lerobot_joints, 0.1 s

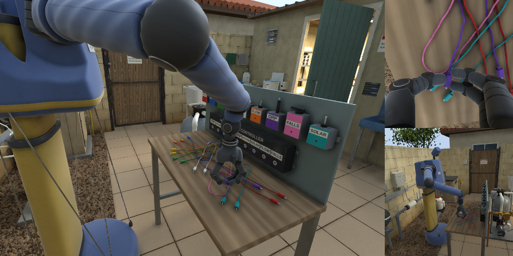R joints 77 61 -106 102 -64 -13 134, 664 -455 51, 3 -1 -100, 100 -9 3, 6, tips 0 -16 158, 15 12 160, -15 12 159. Torso joints 868. Base. Camera 278 -1075 550, 32 89 -33, 94 -33 2
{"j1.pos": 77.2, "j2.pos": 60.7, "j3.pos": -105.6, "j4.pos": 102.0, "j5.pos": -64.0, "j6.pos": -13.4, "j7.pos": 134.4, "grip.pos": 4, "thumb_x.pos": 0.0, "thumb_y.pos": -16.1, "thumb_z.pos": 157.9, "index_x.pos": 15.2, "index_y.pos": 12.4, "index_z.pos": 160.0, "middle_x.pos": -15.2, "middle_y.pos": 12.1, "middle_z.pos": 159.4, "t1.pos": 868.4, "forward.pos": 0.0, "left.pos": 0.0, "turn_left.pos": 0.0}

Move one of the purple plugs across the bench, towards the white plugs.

{"j1.pos": 75.6, "j2.pos": 63.0, "j3.pos": -104.9, "j4.pos": 107.6, "j5.pos": -65.4, "j6.pos": -15.5, "j7.pos": 150.9, "grip.pos": 0, "thumb_x.pos": 0.0, "thumb_y.pos": -2.4, "thumb_z.pos": 150.5, "index_x.pos": 15.2, "index_y.pos": 0.1, "index_z.pos": 152.9, "middle_x.pos": -15.2, "middle_y.pos": 1.3, "middle_z.pos": 153.4, "t1.pos": 867.6, "forward.pos": 0.0, "left.pos": 0.0, "turn_left.pos": 0.0}
